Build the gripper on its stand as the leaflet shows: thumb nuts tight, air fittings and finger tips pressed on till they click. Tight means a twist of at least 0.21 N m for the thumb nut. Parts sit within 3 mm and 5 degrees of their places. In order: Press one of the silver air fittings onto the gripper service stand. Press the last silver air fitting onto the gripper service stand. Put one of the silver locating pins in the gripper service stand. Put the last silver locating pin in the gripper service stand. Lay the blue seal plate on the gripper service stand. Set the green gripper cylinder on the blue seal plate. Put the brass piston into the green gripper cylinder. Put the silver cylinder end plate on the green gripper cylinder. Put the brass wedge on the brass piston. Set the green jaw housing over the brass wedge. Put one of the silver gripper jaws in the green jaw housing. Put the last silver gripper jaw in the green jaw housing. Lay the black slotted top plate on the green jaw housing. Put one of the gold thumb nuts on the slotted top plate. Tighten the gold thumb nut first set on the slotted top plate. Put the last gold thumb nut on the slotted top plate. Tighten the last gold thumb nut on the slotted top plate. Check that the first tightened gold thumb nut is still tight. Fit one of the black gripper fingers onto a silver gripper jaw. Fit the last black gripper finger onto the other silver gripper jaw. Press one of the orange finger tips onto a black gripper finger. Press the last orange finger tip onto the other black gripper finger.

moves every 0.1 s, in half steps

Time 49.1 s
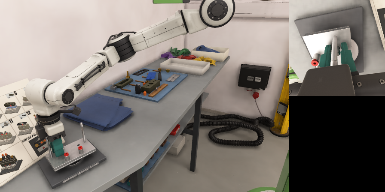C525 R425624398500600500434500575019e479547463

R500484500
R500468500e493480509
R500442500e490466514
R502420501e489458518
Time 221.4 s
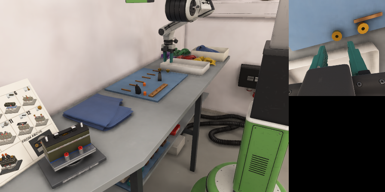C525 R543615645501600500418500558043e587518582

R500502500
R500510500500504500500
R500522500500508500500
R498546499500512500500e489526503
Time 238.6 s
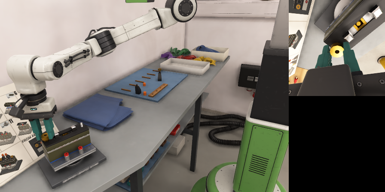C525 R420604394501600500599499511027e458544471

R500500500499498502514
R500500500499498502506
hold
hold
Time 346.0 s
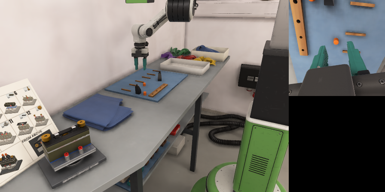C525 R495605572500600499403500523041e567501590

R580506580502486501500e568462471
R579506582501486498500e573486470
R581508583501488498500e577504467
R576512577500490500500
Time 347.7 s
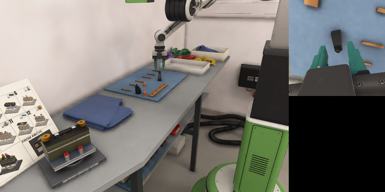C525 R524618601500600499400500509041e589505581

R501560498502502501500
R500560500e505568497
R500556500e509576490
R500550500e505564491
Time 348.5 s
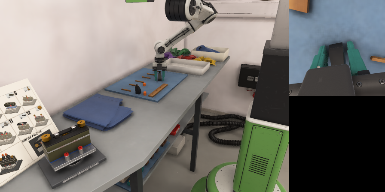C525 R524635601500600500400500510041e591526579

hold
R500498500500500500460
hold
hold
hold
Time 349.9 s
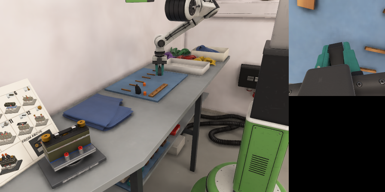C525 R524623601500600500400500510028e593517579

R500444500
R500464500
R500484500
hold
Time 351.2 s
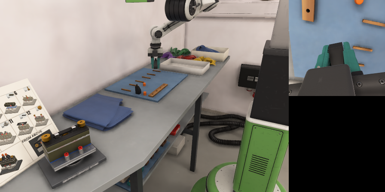C525 R515610592500600500401500514028e591510580

R424486421500510500500
R420488420500510500500
R420490420500510500500e428526534
R421490418500512500500
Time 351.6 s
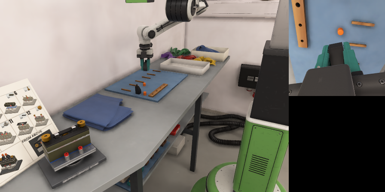C525 R498608575500600501402500522028e579515586

R421488418500512500500
R423488418498510499500
R423490417498510499500
R426490415499510502500
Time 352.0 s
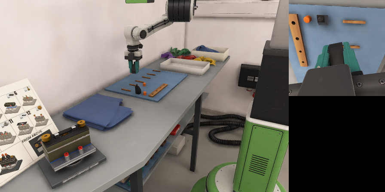C525 R482605557501600500404501529028e559522592

R429490412499510502500
R436490408500512500500
R444488402500512500500
R454488398500510500500
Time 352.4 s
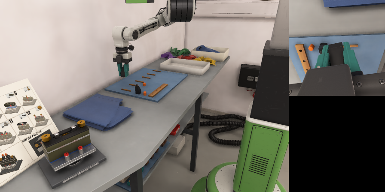C525 R469603537500600500407500537028e536530593

R458488395500510500500e387526479
R463490394500510500500e388524471
R465490393500512500500
R468490391500512500500
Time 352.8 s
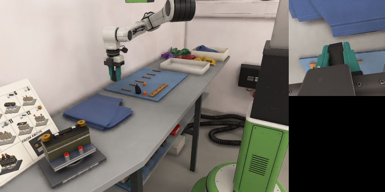C525 R460601514500600501411500545028e512536587

R468490391500510500500
R468490391498510499500
R465490393499510502500
R468488391499510502500e403514421
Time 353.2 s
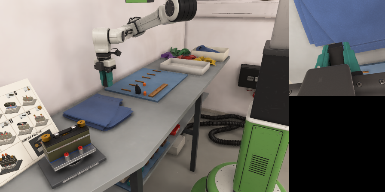C525 R453599491500600501414500551028e489542573

R468488391500512500500e408508414
R468488391498512499500e417506411
R468490391500510500500e424504406
R468490391499510502500e432502402
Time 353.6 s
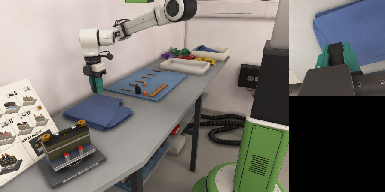C525 R446597468501600501419500558028e470543553

R468490391499510502500e438498400
R467490393498510501500e447498398
R467492393498512499500e454494396
R468494391500512500500
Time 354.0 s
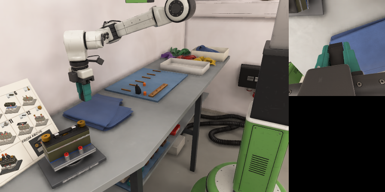C525 R439595445501600501424500565027e458542531

R468494391499510502500
R468496391499510502500
R468496391499510502500e482486391
R468498391499510502500e489482391
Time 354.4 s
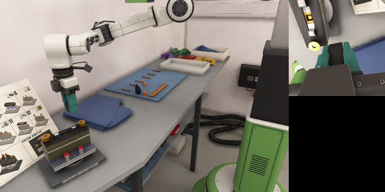C525 R432595421501600501429500571027e452541507

R467500393498512501500e495484391
R471508403498510501500e502488395
R474514414499508502500
R481520443499506502500
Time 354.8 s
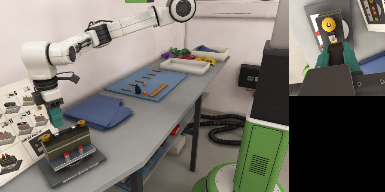C525 R427597401501600501434500575027e453538485

R489522472
R494514492
hold
hold
hold
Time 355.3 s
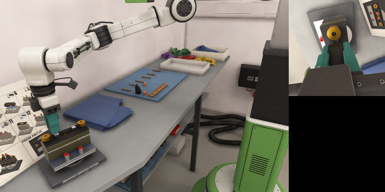C525 R426600399500600500435500576027e454539480

hold
R501506502500498500500
R503510503
R501512502500498500500
R500508500
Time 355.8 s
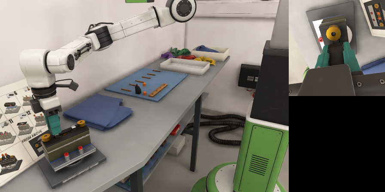C525 R426602400500600500434500575027e454540481

R500508500
R500510500
R500510500
R500508500
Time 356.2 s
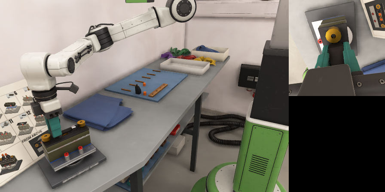C525 R426604400500600500434500575027e455541481

hold
hold
hold
R500504500
R500510500
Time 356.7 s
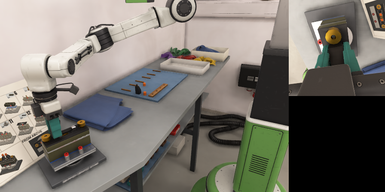C525 R426605400500600500434500575027e455542480

R500514500
R500512500
R502508501
hold
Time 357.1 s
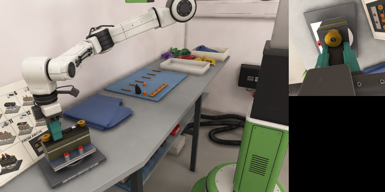C525 R426607400500600500434500575027e455543480

hold
R502502501
R500500500500500500514
R500500500500500500508
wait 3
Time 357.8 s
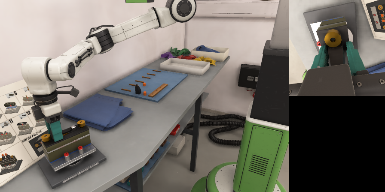C525 R426607400500600500434500575041e455543480

hold
R502496501
R502488501
R500474500
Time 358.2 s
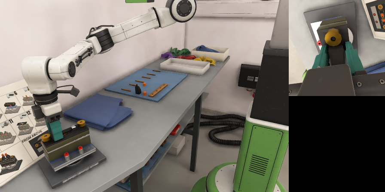C525 R426606400500600500434500575035e455542480

R500448500e489468503
R500426500
R500416500
R499420502
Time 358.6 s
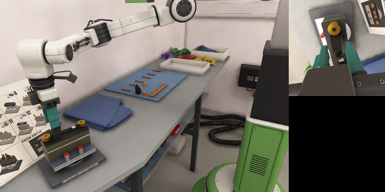C525 R426592400500600500434500575035e453535481

R500438500
R500462500
R502484499
hold
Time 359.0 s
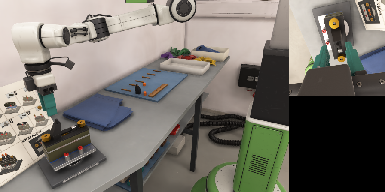C525 R426583400500600500434500575035e452531481

R500498500
hold
B499500500
B492502500
B479505500
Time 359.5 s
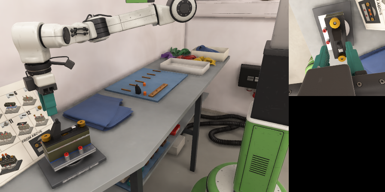C525 R427583399500600500434500575035e453531480

B466508499
B457510499
B453511499
B452512499
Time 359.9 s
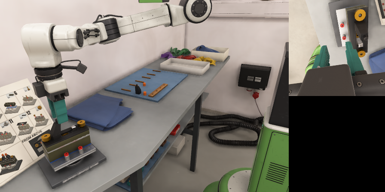C525 R441583386500600500434500575035e467531468

B457511499
B466508500
B479505500
hold
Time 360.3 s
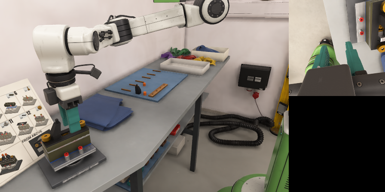C525 R452583376500600500434500575035e478531458

hold
hold
hold
hold
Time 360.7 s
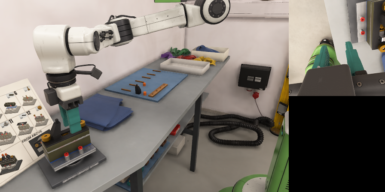C525 R452583376500600500434500575035e478531457

hold
hold
R503500513500500500506
R507500529500498500500
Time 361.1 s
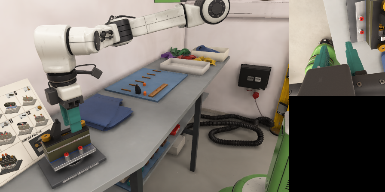C525 R452583378500600500434500575035e478531459

R512500553500496500500
R518502578500496500500
R521504595500494500500e496516598
R523504604500494500500e502514606
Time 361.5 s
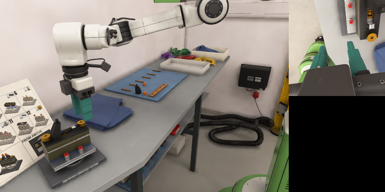C525 R456584395500600500431500573041e477535475

R524504608501494498500e509516608
R523506610501494498500e513500611
R524510608501494498500e515482610
R524512608501494498500e524488608
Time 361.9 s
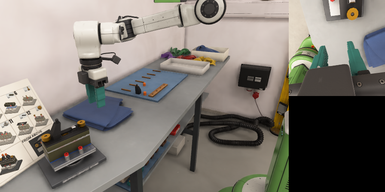C525 R461585418500600500428500570041e479535499

R524514608500494500500e535504605
R524516608502494501500
R524516608502492499500
R522518608501492498500
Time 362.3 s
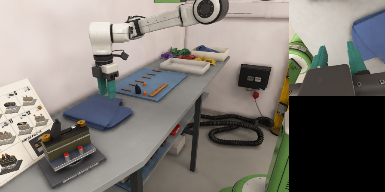C525 R466589441500600500425500566041e488537521

R522518608501494498500e563506594
R523518606500494500500e569500590
R524518606500494500500
R524518606500494500500
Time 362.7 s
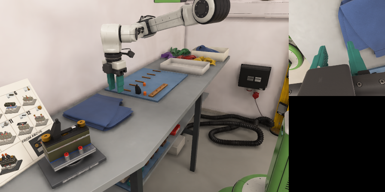C525 R471593464500600499422500562041e504538541

R523518606502494501500
R523518606502494499500
R524518606501494498500e593490563
R524518606500494500500e596486558
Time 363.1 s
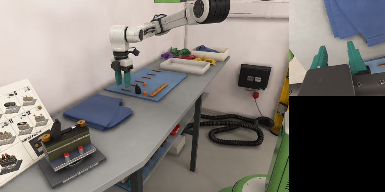C525 R476597487500600500419500559041e523538556

R523518606500494500500
R522518608502494501500
R522518608502494501500e597502531
R524518606500494500500e595502524
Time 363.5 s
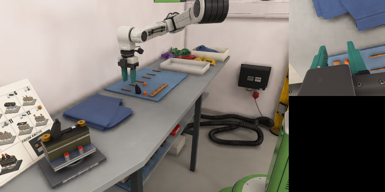C525 R481601510500600500416500555041e544537564

R523518606500494500500e586492520
R523518606500494500500e581486516
R523518606500494500500
R523520604502494501500
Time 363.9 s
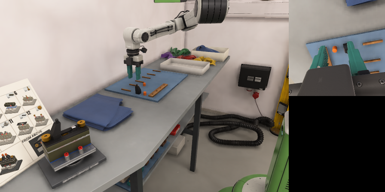C525 R486605532500600499414500551041e562535568

R521526595502494501500
R519530582
R512530553500498500500
R506526524500498500500
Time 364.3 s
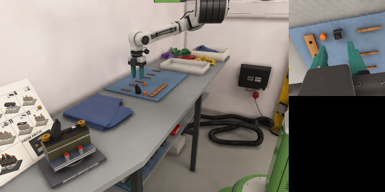C525 R489611547500600499412500548041e571535568

R502514509
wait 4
R501500498
hold
R501500498
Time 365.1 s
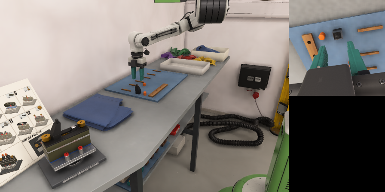C525 R489613547500600500412500548041e571536568

hold
hold
R498508501500498500500
R497520503
R497538503500498500500
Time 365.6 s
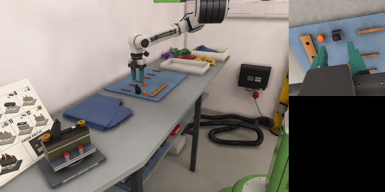C525 R489616548500600500412500547041e571537567

R499552502
R500560500
R500560500e492528492
R500554500
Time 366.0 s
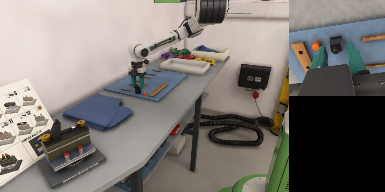C525 R489628548500600500412500547041e569543565

R500548500
R500536500
R500522500
hold
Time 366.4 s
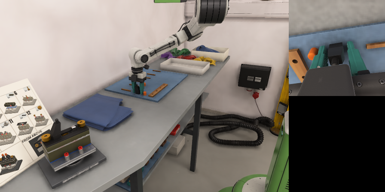C525 R489635548500600500412500547041e568548564

hold
hold
R500500500500500500460
hold
hold
